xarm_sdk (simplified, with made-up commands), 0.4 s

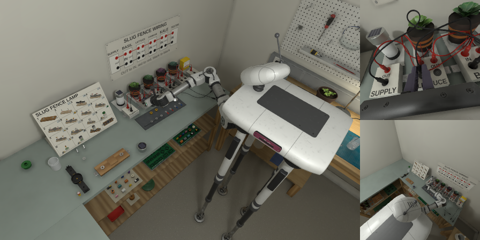R 847 150 924, 82 -2 -57, -3 -100 -1, 10. Base. Camera -95 968 2166, 39 -53 -76, -74 -67 9
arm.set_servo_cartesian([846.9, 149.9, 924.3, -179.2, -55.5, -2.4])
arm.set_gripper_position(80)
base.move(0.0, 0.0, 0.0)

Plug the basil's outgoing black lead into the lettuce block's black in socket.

arm.set_servo_cartesian([846.9, 150.0, 913.4, -179.2, -55.4, -2.3])
arm.set_gripper_position(0)
base.move(0.0, -0.1, 0.0)
